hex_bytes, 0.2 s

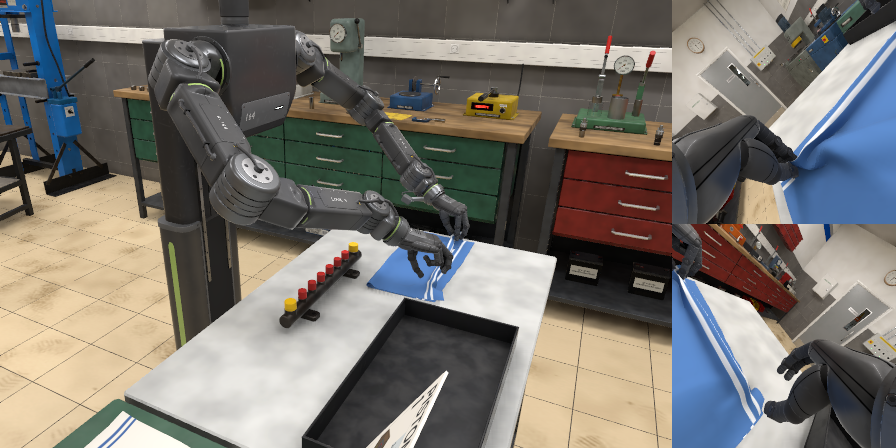R 212 535 991, 29 96 0, 96 -29 1, 37, tips 13 15 104, 20 64 105, 5 64 105, -8 34 55, -18 33 50. L 332 578 1264, 26 94 -22, -71 34 61, 0, tips 13 -29 106, 20 -40 105, 5 -44 106, -8 -35 48, -18 -34 44. Base. Camera 603, 0 40 92, 100 -1 0

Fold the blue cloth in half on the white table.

8008008008008008008A9800800800800800800800800800800800800800800800829878801800800800FFF800800800800800800800800800800800800800800800800800800
